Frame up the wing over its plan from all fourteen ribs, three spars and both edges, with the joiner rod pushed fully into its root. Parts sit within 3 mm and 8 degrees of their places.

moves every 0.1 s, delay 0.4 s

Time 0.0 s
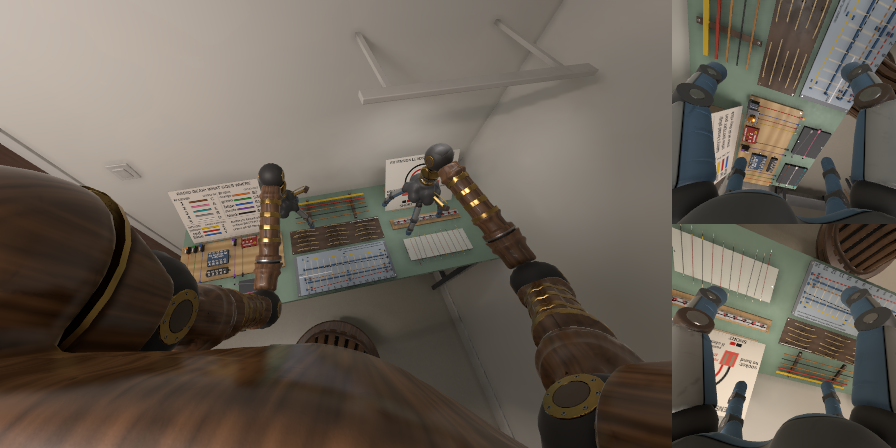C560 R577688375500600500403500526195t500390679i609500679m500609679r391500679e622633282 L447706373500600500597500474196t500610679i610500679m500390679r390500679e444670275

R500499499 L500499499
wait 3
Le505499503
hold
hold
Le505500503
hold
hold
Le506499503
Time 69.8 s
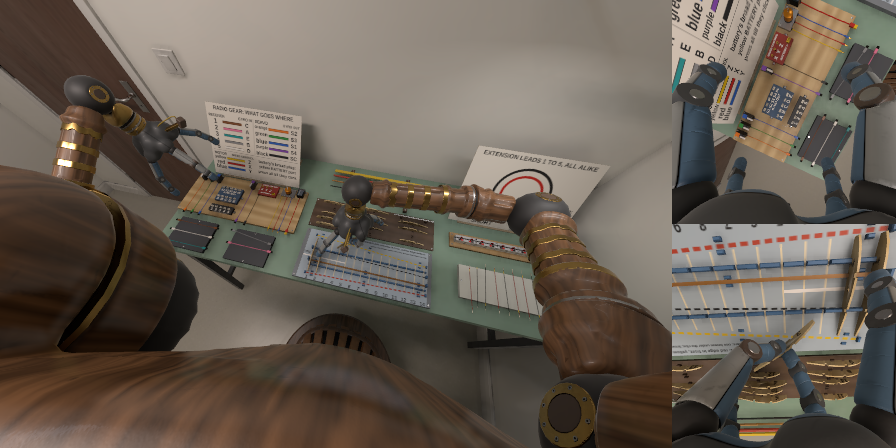C560 R512683338500600500446500584000t500491679i632500668m500509680r368500668e613604314 L378639388532594513579482441196t500610679i610500679m500390679r390500679e350613283

R485501487500482501500
R492500492500490500500
hold
hold
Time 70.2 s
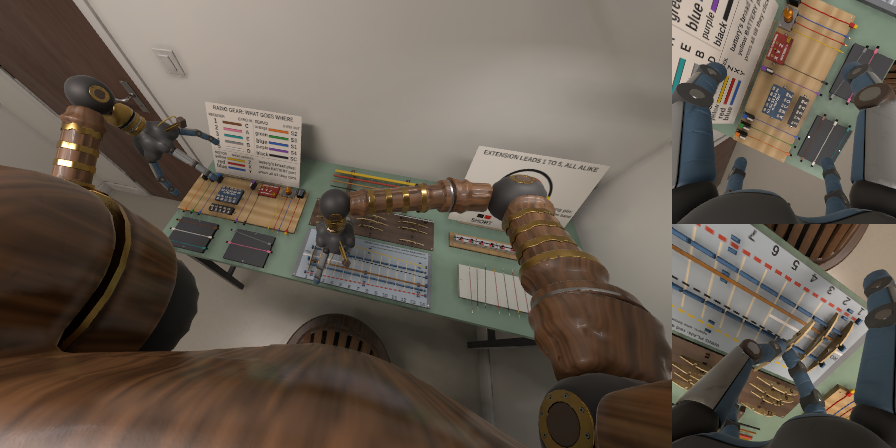C560 R498684327500600500409500542000t500491679i631500668m500509680r368500668e600599322 L378639388532594513579482441196t500610679i610500679m500390679r390500679e350613283

hold
hold
R501505499500500502500
R501509498500500503500
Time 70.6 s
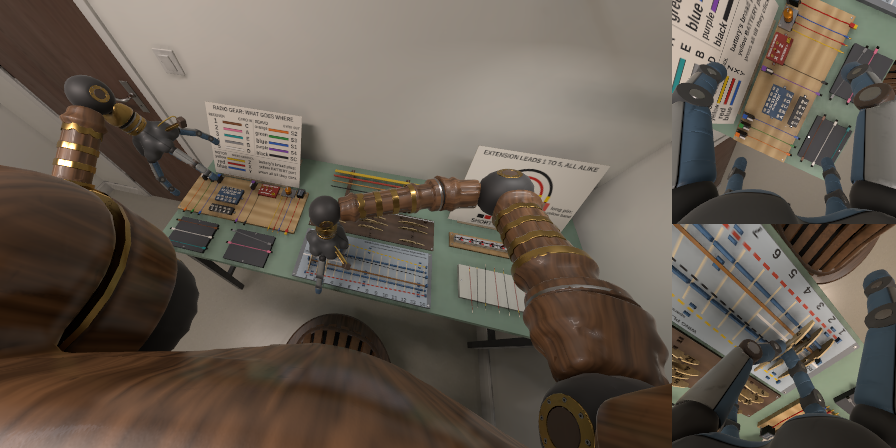C560 R493684324500600500403500524000t500491679i631500668m500509680r368500668e596598324 L378639388532594513579482441196t500610679i610500679m500390679r390500679e350613283

R502510498
R501509499500500501500
R500507499e498501500
R500505499
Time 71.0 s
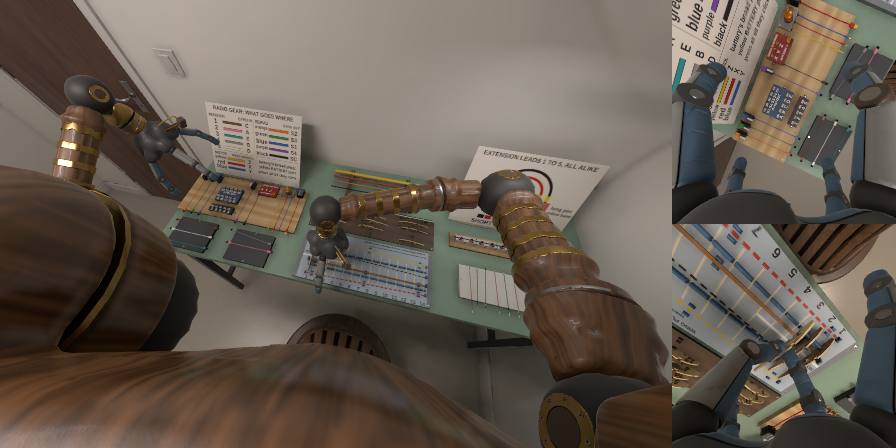C560 R493685324499600500403499524000t500491679i631500668m500509680r368500668e597599324 L378639388532594513578482441196t500610679i610500679m500390679r390500679e350613283

R501504499
R501503499
R501501499
hold
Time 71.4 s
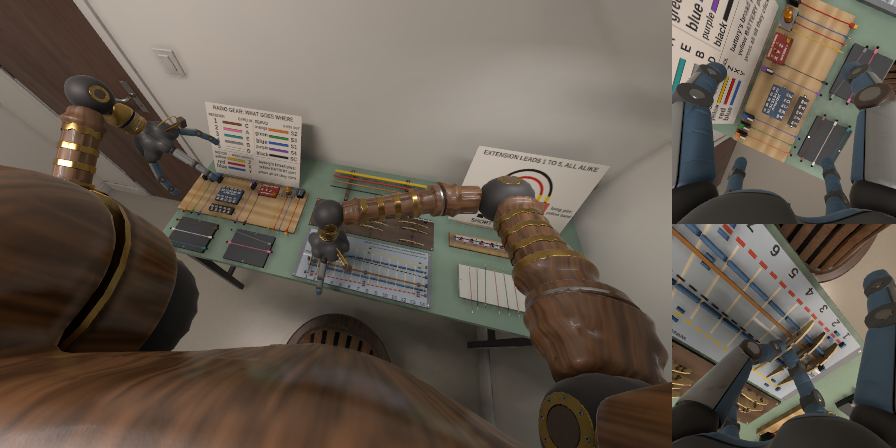C560 R493690324497600500403498524000t500491679i631500668m500509680r368500668e597601322 L378639388532594513578482441196t500610679i610500679m500390679r390500679e350613283

hold
Rt500502499m500497498
Rt500499500m500499500
Rm500501500
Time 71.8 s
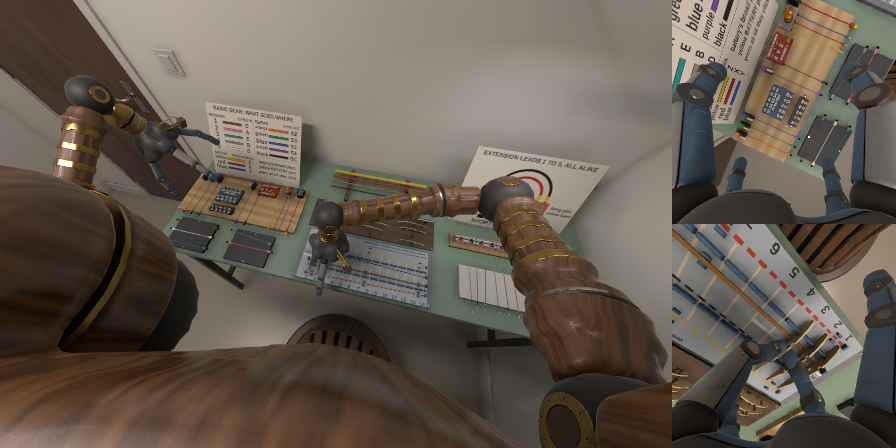C560 R493691324497600500403498524000t500491679i631500668m500509680r368500668e597602322 L378639388532594513579482441196t500610679i610500679m500390679r390500679e350613283

Rt500498500m500502500
Rt500498500m500502500
Rt500497500m500503500
Rt500497500i503500498m500504500r497500498
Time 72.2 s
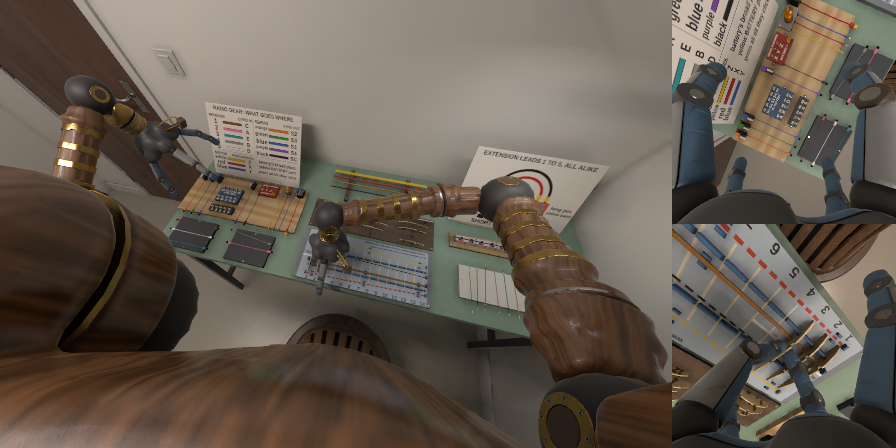C560 R493691324497600500403497524000t500490679i631500668m500510680r368500668e598602322 L378639388532594513578482441196t500610679i610500679m500390679r390500679e350613283

Ri508500494m500503499r492500494
Ri511500492m500501499r489500492
Ri510500493r490500492
R500498499i507500495r493500494
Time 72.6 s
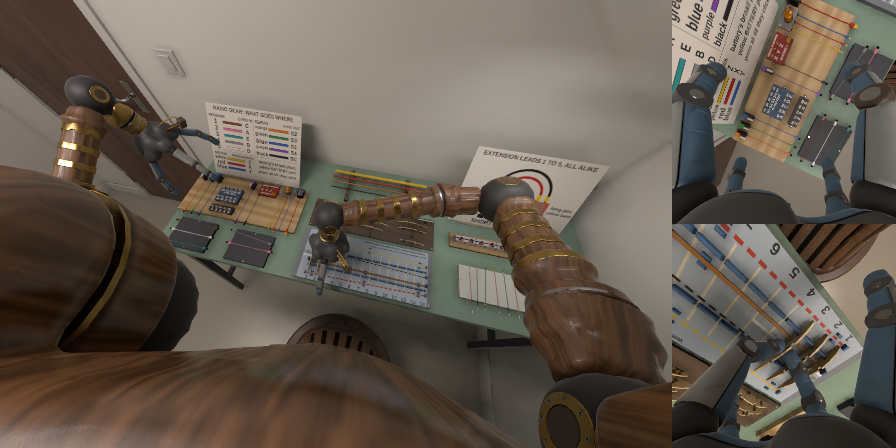C560 R493691324497600500403498524005t500488679i631500668m500512680r368500668e598602322 L378639388532594513578482441196t500610679i610500679m500390679r390500679e350613283

R500496499i504500497
R501491499r497500498
R501487499i501500499
R503487501500503500500
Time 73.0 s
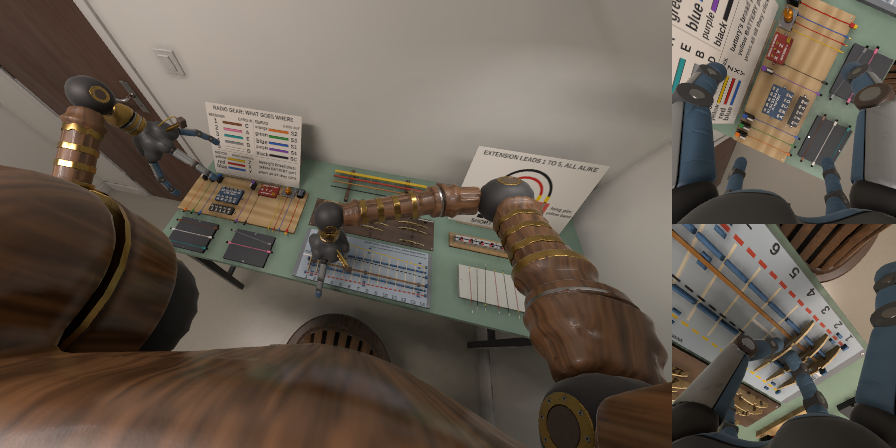C560 R493691324497600500403497524009t500486679i642500661m500514679r359500661e597602322 L378639388532594513578482441196t500610679i610500679m500390679r390500679e350613283

R508490505500507500500
R515494513500515500500
R524497522500525500500i502500498e519503491
R531499529499532500500e523504488
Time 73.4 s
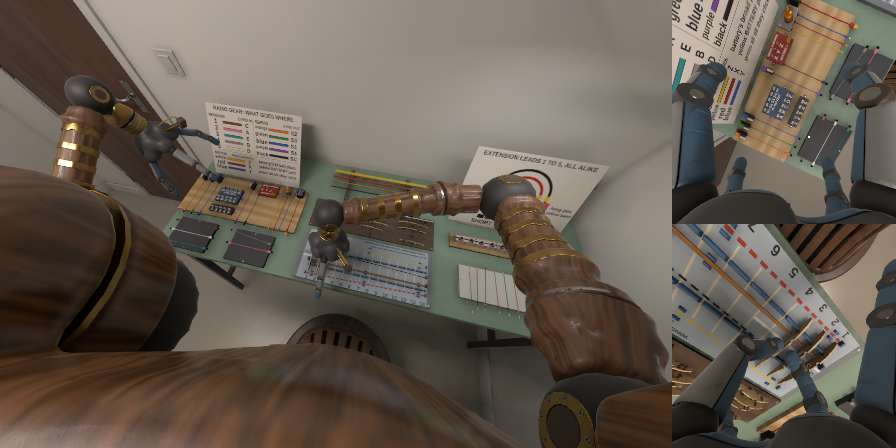C560 R493688324497600500403497524009t500486679i645500658m500514679r353500657e598601323 L378639388532594513578482441196t500610679i610500679m500390679r390500679e350613283

R536500534499536499500t500501500
R537500535500538499500
R536500535500539499500i503500497e520509484
R536500534500539499500e517508486
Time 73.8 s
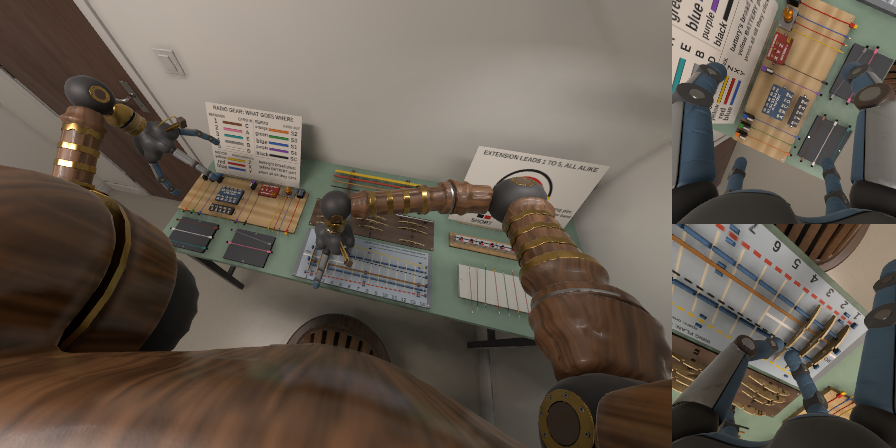C560 R499685330497600500411498546009t500486679i644500659m500514679r354500658e604601320 L378639388532594513578481441196t500610679i610500679m500390679r390500679e350613283

R537500535500539499500e514508487
R535501534500537499500e511508488
R533502531500534499500e508507490
R527502524501527499500e504506493
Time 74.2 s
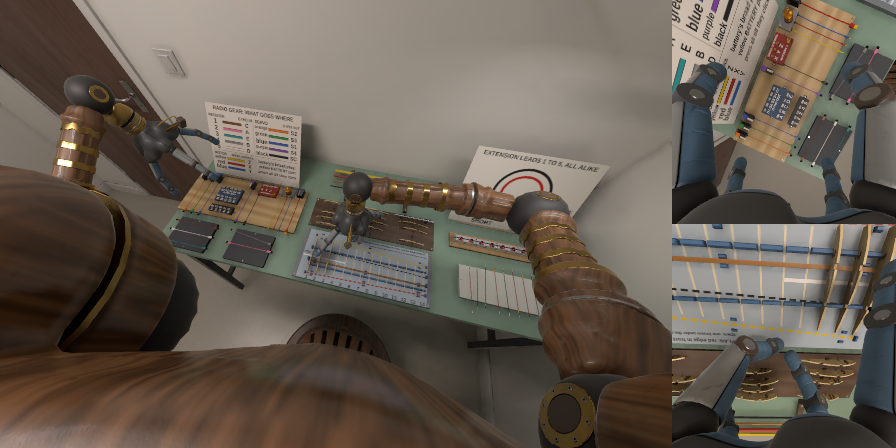C560 R515685345498600500451499587008t500487679i644500660m500514679r354500658e614604312 L378639388532594513578482441196t500610679i610500679m500390679r390500679e349613283

R518501516501518499500e502504496
R509500508501510500500e500502499
R504500503
hold
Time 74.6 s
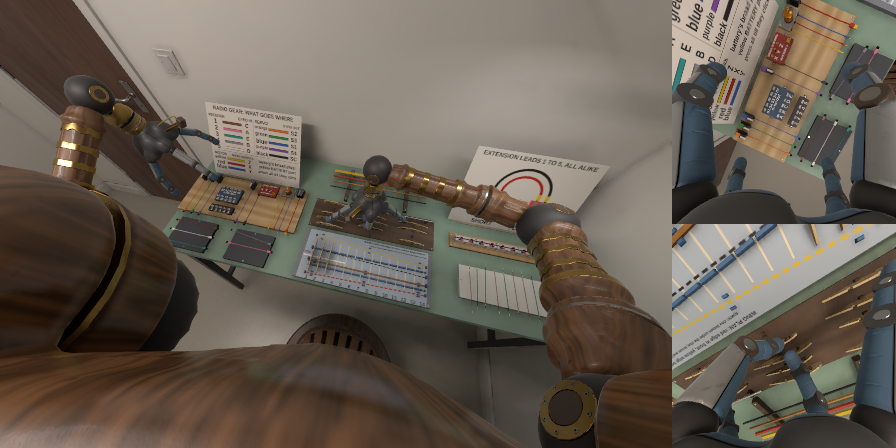C560 R530686360499600499506501600008t500487679i644500660m500514679r354500658e620608307 L378639388532594513578482441196t500610679i610500679m500390679r390500679e349613283

hold
hold
R500505498
R500510498
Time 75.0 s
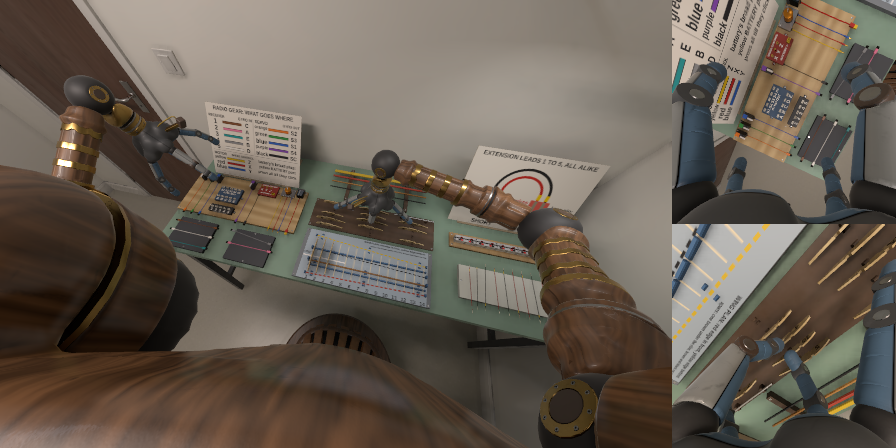C560 R535686365499600500525500597008t500487679i644500660m500514679r354500658e621609305 L378639388532594513579482441196t500610679i610500679m500390679r390500679e349613282

R500511498
R500509499
R500507498
R501505498
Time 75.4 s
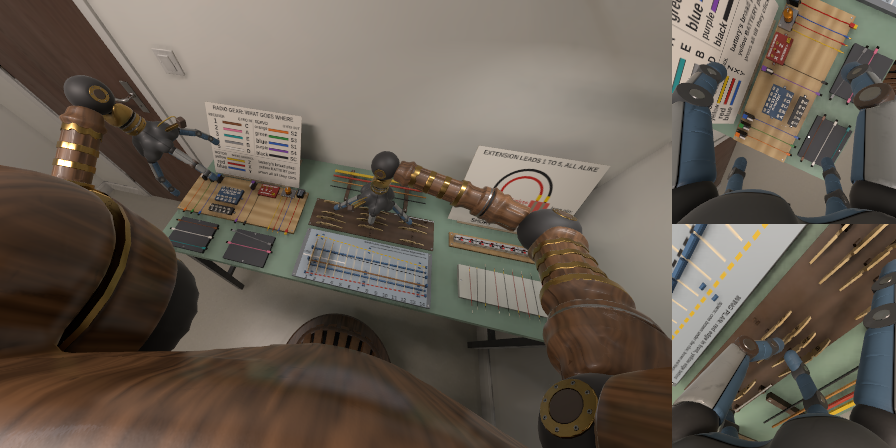C560 R535688365500600500524500597008t500487679i644500660m500514679r354500658e621610305 L378639388532594513579482441196t500610679i610500679m500390679r390500679e349613283

hold
R501500499
hold
hold
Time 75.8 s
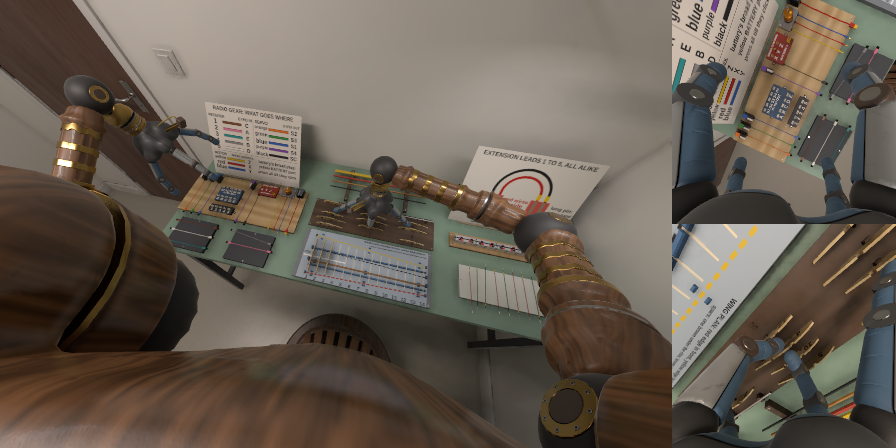C560 R535692365500600500524500597008t500487679i644500660m500514679r354500658e620612304 L378639388532594513579482441196t500610679i610500679m500390679r390500679e349613282

hold
Rt500506500i502500498m500495500
hold
Rt500506500m500494500
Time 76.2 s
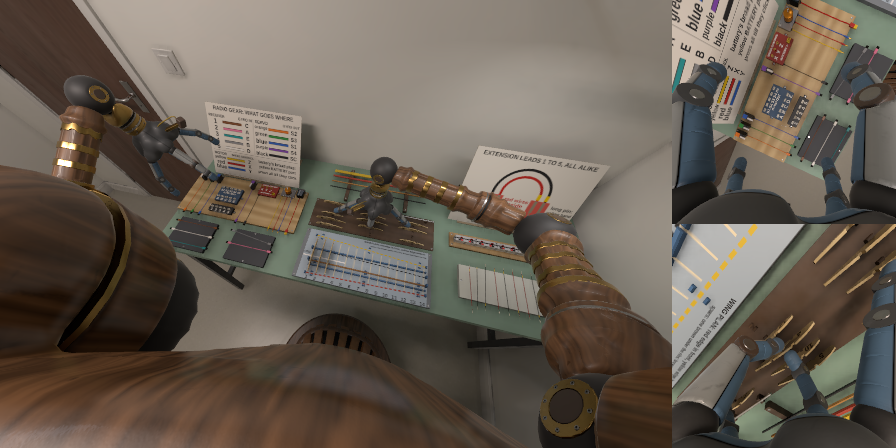C560 R535692365500600500524500597008t500487679i644500660m500514679r354500658e620612304 L378639388532594513578482441196t500610679i610500679m500390679r390500679e349613283

Rt500502499m500497499
Rt500504497i501500499m500494496r502500502
Ri499500501r505500504
Rt500506497i498500502m500493496r506500505
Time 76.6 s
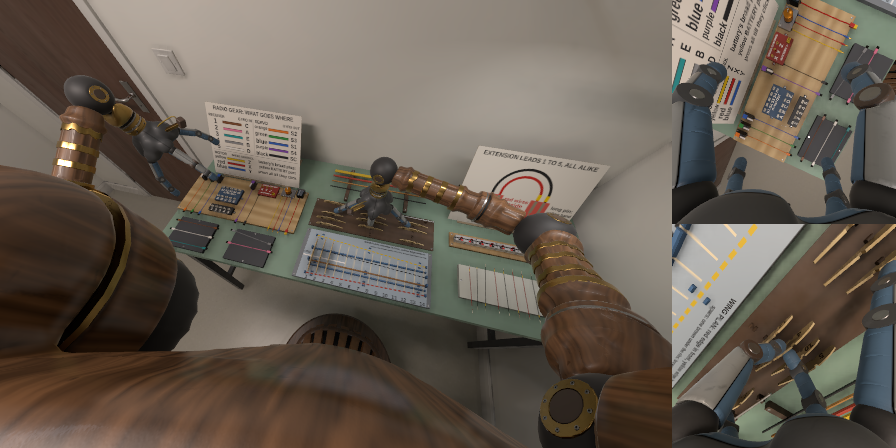C560 R535692365500600500524500597001t500491680i643500661m500511680r354500658e620612304 L378639388532594513578482441196t500610679i610500679m500390679r390500679e349613283

Ri498500502r505500504
Rt500505498i498500502r506500505
hold
R501497499
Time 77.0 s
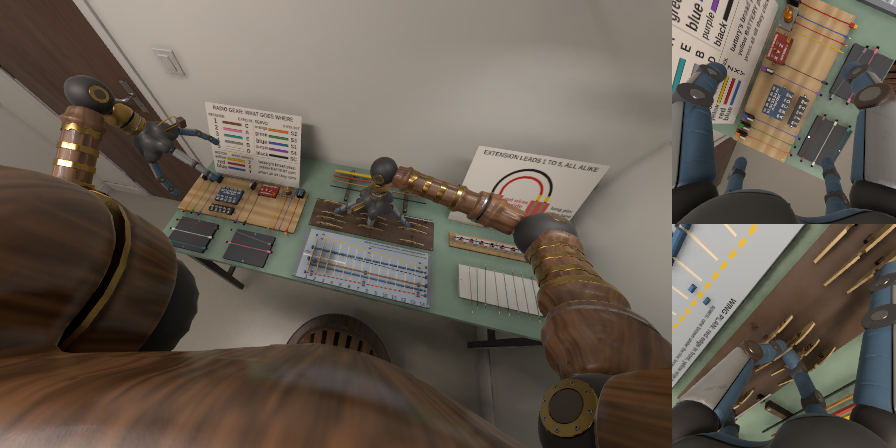C560 R535692365500600500524500597000t500492679i641500662m500510679r357500661e620612304 L378639388532594513578482441196t500610679i610500679m500390679r390500679e349613283

R501493499
R501487499i499500500m500493497r499500499
R500481499e500490506
R498481496500497500500i498500501r499500499e500489507
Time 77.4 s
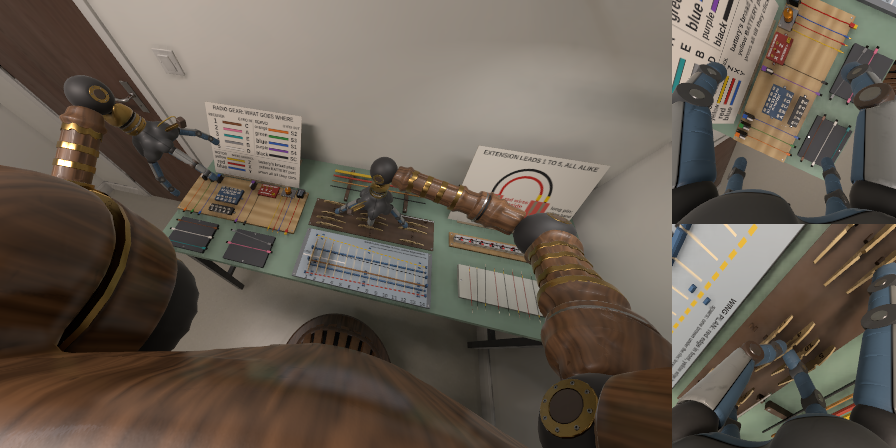C560 R535692365500600500524500597000t500492679i638500664m500511679r363500666e620612304 L378639388532594513578482441196t500610679i610500679m500390679r390500679e349613283

R495485492500493500500i495500504r502500501
R489491484500485500500
R482496475500475500500r503500502
R476499468500468500500i499500500r503500502e493492510
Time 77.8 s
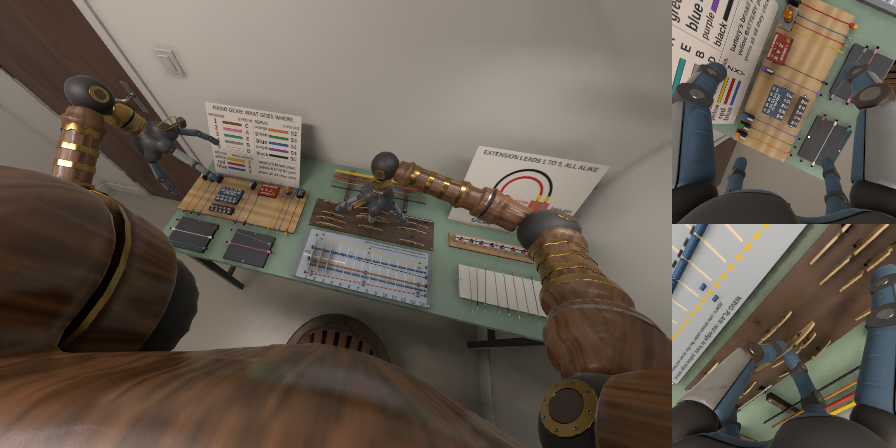C560 R535686365500600500523500597000t500492679i637500665m500511680r363500665e621610305 L378639388532594513578482441196t500610679i610500679m500390679r390500679e349613282

R472499463500464500500e490489513
R471499462499462500500e487490514
R471500461499461500500i499500500e485491514
R471500461500461500500e483491515
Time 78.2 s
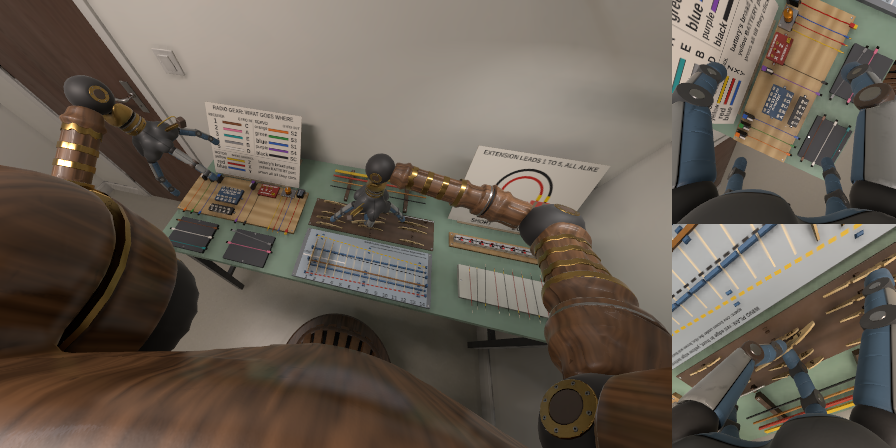C560 R529683357500600500494500600000t500492680i632500668m500511680r366500667e621607306 L378639388532594513578482441196t500610679i610500679m500390679r390500679e349613282

R471500461500462500500e480491516
R472501463499463500500e478493516
R475501466499466500500e477493515
R480502472499472500500e479494513
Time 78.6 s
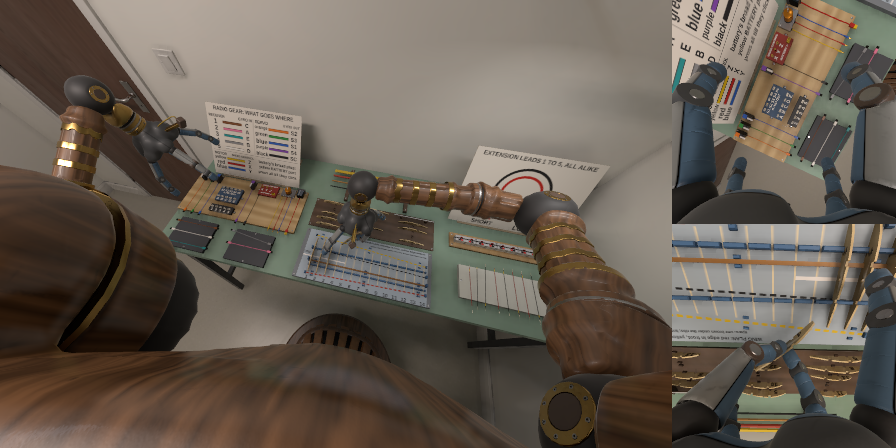C560 R516683341500600500440500580000t500492680i632500668m500511680r368500668e617603312 L378639388532594513578481441196t500610679i610500679m500390679r390500679e350613283

R486501481500481501500
R493501489500490501500
hold
hold
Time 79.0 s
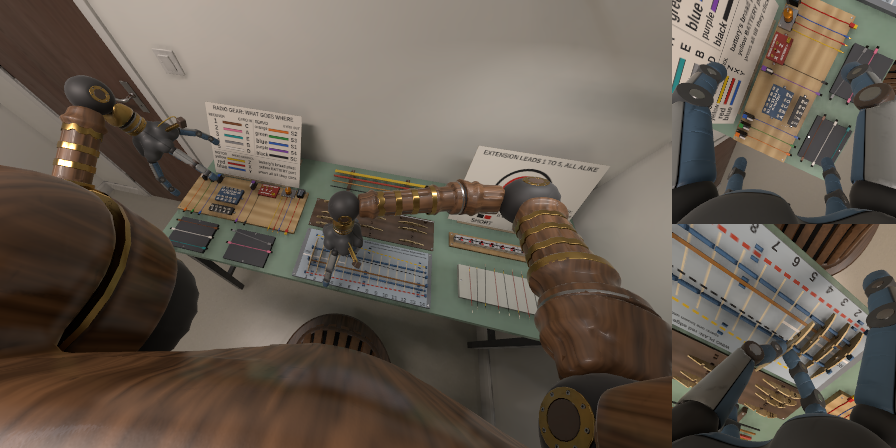C560 R504684326501600500407500537000t500492680i631500668m500511680r368500668e608599319 L378639388532594513579482441196t500610679i610500679m500390679r390500679e350613283

hold
R500499499
hold
R501500499
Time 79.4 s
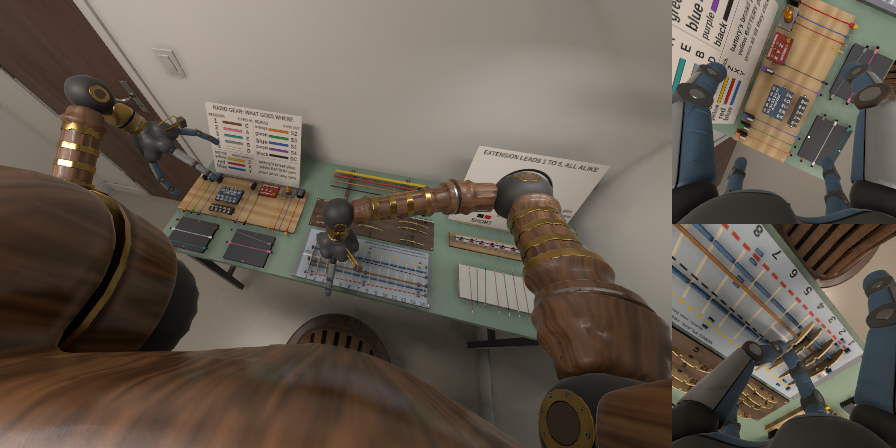C560 R501684322500600500403500524000t500492680i631500668m500511680r368500668e604598321 L378639388532594513579482441196t500610679i610500679m500390679r390500679e350613283

R502504498500500501500
R502509498500500502500
R501510498
R501509499t500504498m500492496
R501507499
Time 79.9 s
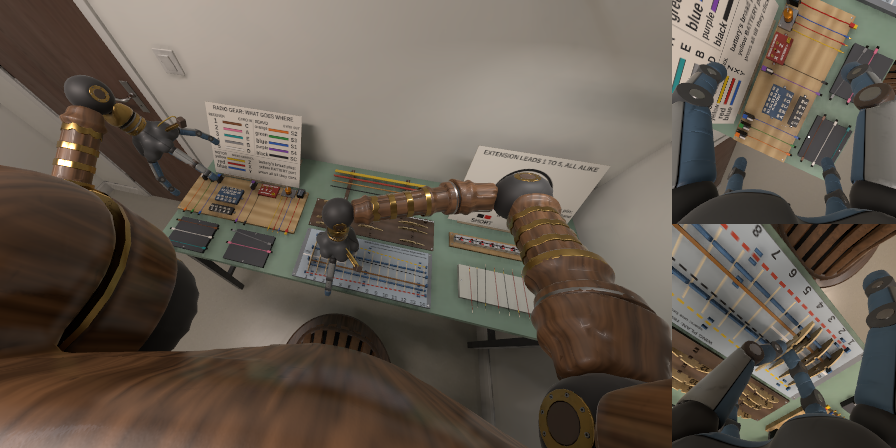C560 R501684322500600500403500524000t500492680i631500668m500511680r368500668e604598321 L378639388532594513578482441196t500610679i610500679m500390679r390500679e350613283

R501505499
R501504499
R501503499
R501502499
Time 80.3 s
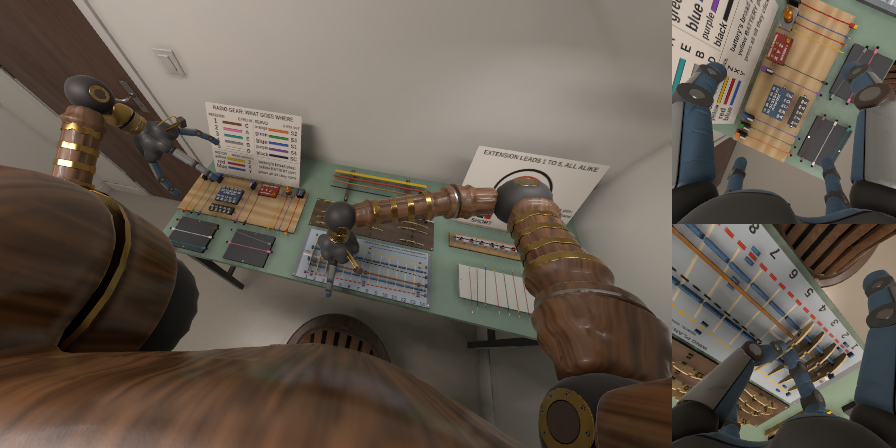C560 R501689322498600500403498524000t500492680i631500668m500510680r368500668e605600320 L378639388532594513578482441196t500610679i610500679m500390679r390500679e349613283

hold
hold
Rt500504498m500494497
Rt500501499m500498499
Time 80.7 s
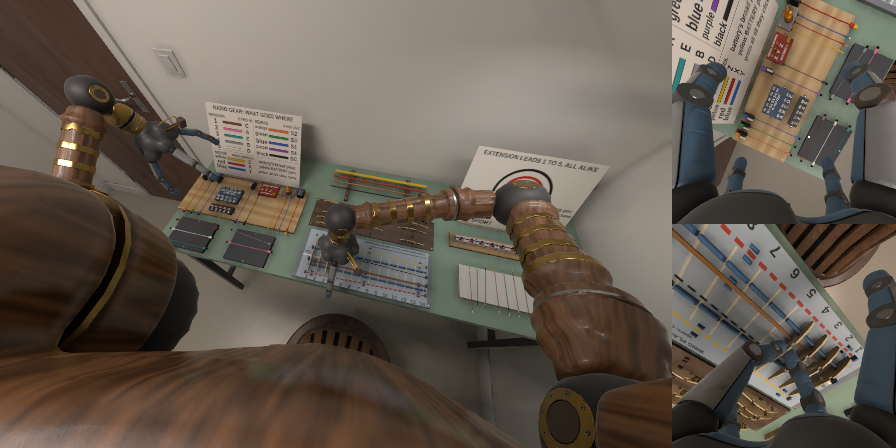C560 R501691322498600500403498524000t500492680i631500668m500510680r368500668e605602319 L378639388532594513578482441196t500610679i610500679m500390679r390500679e350613283

Rt500499500m500501500
Rt500498500m500501500
Rt500498500m500502500
Rt500497500m500502500
Rt500495500i503500498m500505500r498500498
Rt500496499i509500494m500502499r492500494
Rt500498499i511500492r489500492
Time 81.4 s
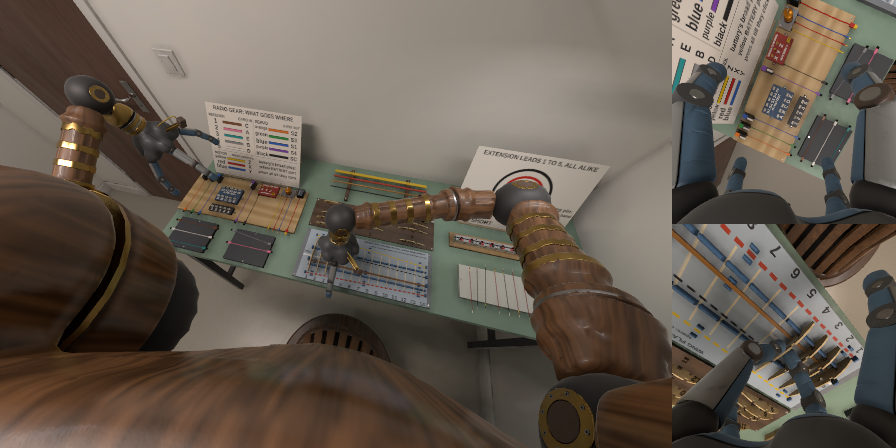C560 R501691322498600500403498524001t500490680i631500668m500511680r368500668e605602319 L378639388532594513578482441196t500610679i610500679m500390679r390500679e350613283

Ri510500493r490500493
R500499498t500501500i507500495r493500495
R500496499i504500497r497500497
R501493499i502500498
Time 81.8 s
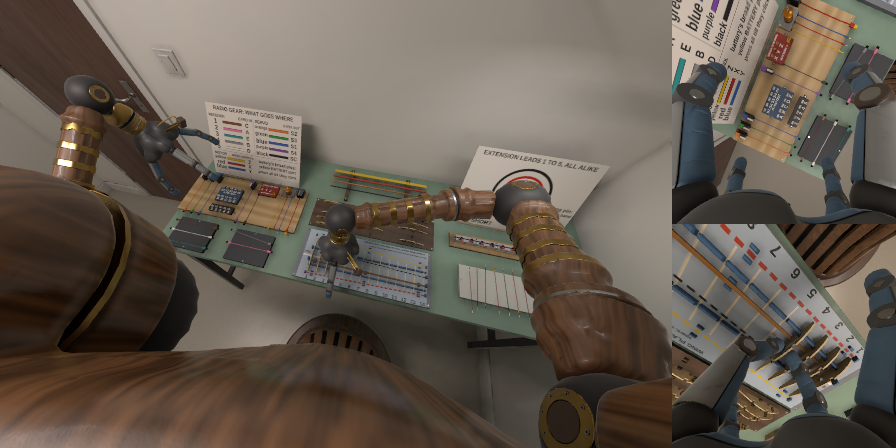C560 R501691322498600500403498524009t500486680i634500667m500514680r366500667e605602319 L378639388532594513578482441196t500610679i610500679m500390679r390500679e350613283

R501489499r497500497
R501486500501501500500i503500497e501492503
R505488505500505500500r495500496e505493501
R510492512500510500500r495500496e508497498
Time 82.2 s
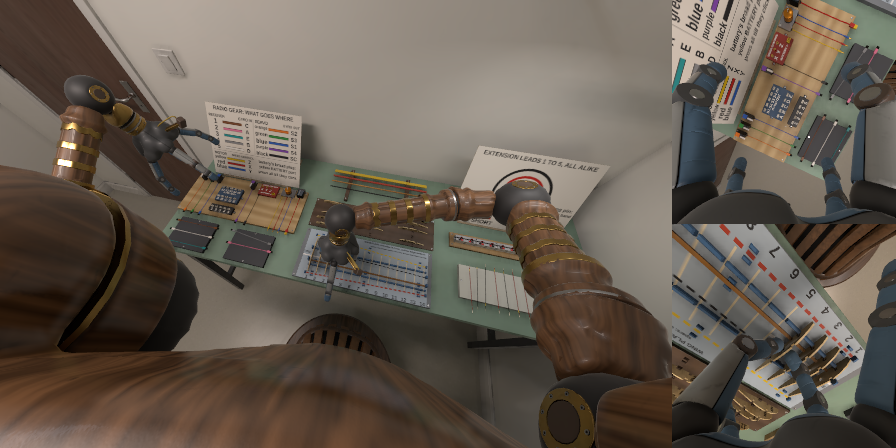C560 R501691322498600500403498524008t500486679i645500658m500514679r356500659e605602319 L378639388532594513578482441196t500610679i610500679m500390679r390500679e350613283

R517496525500520500500r497500497e514502493
R524498536500529500500r499500499e517505489
R530499543499535500500r499500499e518506487
R533500547499538500500e516507487
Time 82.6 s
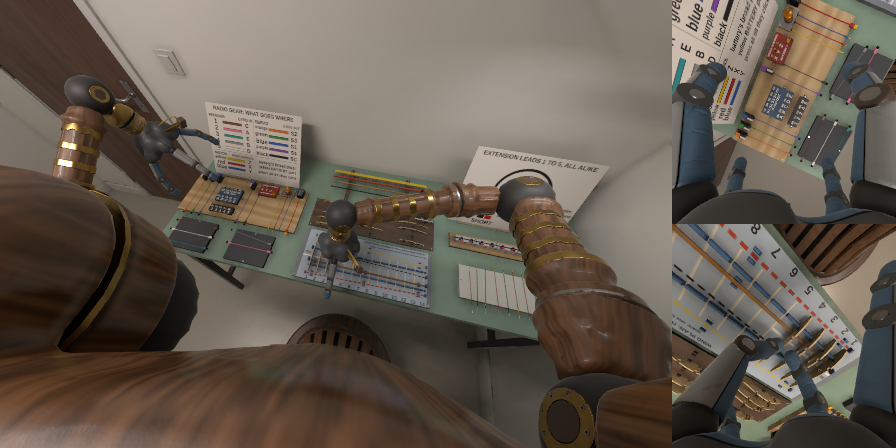C560 R502686323498600500404498527008t500486679i643500660m500514679r357500660e606599320 L378639388532594513578482441196t500610679i610500679m500390679r390500679e350613283

R533500548500539499500e512508489
R533499548500538499500e508507491
R533500548501538499500e505507493
R532501548501538499500e502506496
